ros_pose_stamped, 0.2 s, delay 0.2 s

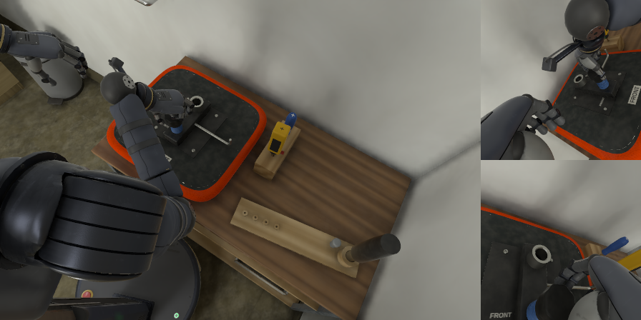R 463 -120 177, 0 0 -100, 63 -77 0, 55, tips 13 11 124, 24 82 126, 6 81 125, -9 40 59, -22 39 53. L 440 131 300, 6 -9 -99, -54 84 -10, 61, tips 15 -9 125, 21 -85 126, 4 -85 125, -12 -86 122, -27 -88 109. Base. Camera 23 -361 902, 43 3 -90, 19 -98 6
right_pose: {position: {x: 0.4632, y: -0.1199, z: 0.1769}, orientation: {x: 0.942, y: 0.335, z: -0.001, w: 0.000}}
right_gripper: {position: 0.0554}
right_thumb: {thumb_x: 0.0127, thumb_y: 0.0111, thumb_z: 0.1242}
right_index: {index_x: 0.0244, index_y: 0.0816, index_z: 0.1256}
right_middle: {middle_x: 0.0064, middle_y: 0.0813, middle_z: 0.1251}
right_ring: {ring_x: -0.0094, ring_y: 0.0396, ring_z: 0.0588}
right_little: {little_x: -0.0216, little_y: 0.0393, little_z: 0.0532}
left_pose: {position: {x: 0.4402, y: 0.1309, z: 0.3001}, orientation: {x: -0.281, y: 0.958, z: -0.049, w: 0.016}}
left_gripper: {position: 0.0612}
left_thumb: {thumb_x: 0.0146, thumb_y: -0.0089, thumb_z: 0.1247}
left_index: {index_x: 0.0210, index_y: -0.0850, index_z: 0.1257}
left_middle: {middle_x: 0.0041, middle_y: -0.0852, middle_z: 0.1253}
left_ring: {ring_x: -0.0124, ring_y: -0.0860, ring_z: 0.1216}
left_little: {little_x: -0.0272, little_y: -0.0877, little_z: 0.1094}
base: {forward: 0.0000, left: 0.0000, turn_left: 0.000}

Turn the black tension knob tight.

right_pose: {position: {x: 0.4637, y: -0.1194, z: 0.1762}, orientation: {x: 0.752, y: 0.660, z: -0.001, w: -0.002}}
right_gripper: {position: 0.0549}
right_thumb: {thumb_x: 0.0149, thumb_y: 0.0121, thumb_z: 0.1242}
right_index: {index_x: 0.0234, index_y: 0.0816, index_z: 0.1256}
right_middle: {middle_x: 0.0065, middle_y: 0.0811, middle_z: 0.1250}
right_ring: {ring_x: -0.0094, ring_y: 0.0406, ring_z: 0.0637}
right_little: {little_x: -0.0207, little_y: 0.0382, little_z: 0.0584}
left_pose: {position: {x: 0.4407, y: 0.1314, z: 0.2997}, orientation: {x: -0.281, y: 0.958, z: -0.050, w: 0.016}}
left_thumb: {thumb_x: 0.0147, thumb_y: -0.0086, thumb_z: 0.1247}
left_index: {index_x: 0.0209, index_y: -0.0857, index_z: 0.1257}
left_middle: {middle_x: 0.0041, middle_y: -0.0851, middle_z: 0.1253}
left_ring: {ring_x: -0.0124, ring_y: -0.0858, ring_z: 0.1216}
left_little: {little_x: -0.0272, little_y: -0.0876, little_z: 0.1094}
